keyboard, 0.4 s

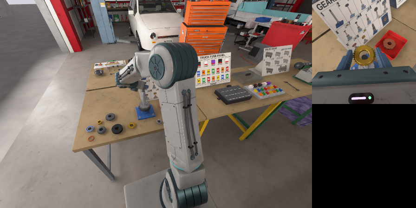R -88 458 651, 33 64 69, 90 0 -43, 56. Camera 723, 0 69 72, 100 0 0

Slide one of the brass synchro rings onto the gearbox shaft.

> f15 x11
